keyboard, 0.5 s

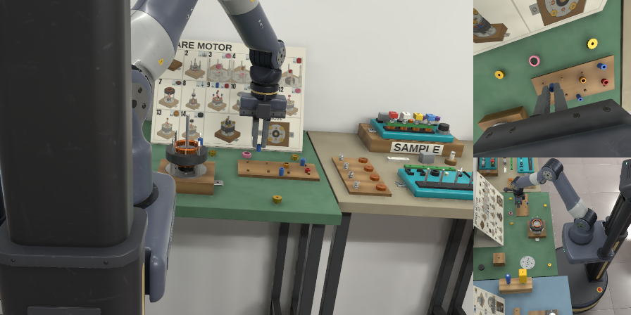R 87 425 1130, 0 100 1, 100 0 2, 11. Base. Camera 491, 3 38 92, 100 -7 0

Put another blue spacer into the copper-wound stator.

> a93 r46 s43 x11
